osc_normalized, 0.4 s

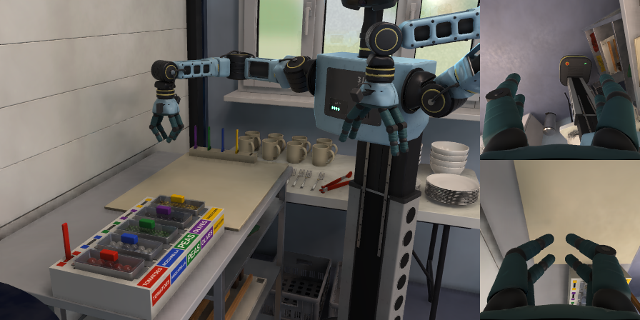R 407 -525 198, 1 0 -100, -49 87 0, 16, tips 18 -16 131, 19 16 131, -19 16 131, -19 -16 131. L 347 220 338, 0 0 -100, 0 -100 0, 112, tips 19 66 131, 19 -66 131, -19 -66 131, -19 66 131. Base. Camera 1220 760 619, -63 -71 -32, -75 66 1

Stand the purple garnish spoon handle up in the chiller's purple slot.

[-0.449, -0.390, -0.013, 0.000, 0.000, 0.000, 0.70, 0.000, 0.000, 0.000, 0.000, 0.000, 0.000, 0.000, 0.000, 0.000, 0.000, 0.000, 0.000, 0.000, 0.000, 0.000, 0.000, 0.000, 0.000, -1.00, 0.000, 0.000, 0.000, 0.000, 0.000, 0.000, 0.000, 0.000, 0.000, 0.000, 0.000, 0.000, 0.000, 0.000, 0.000]
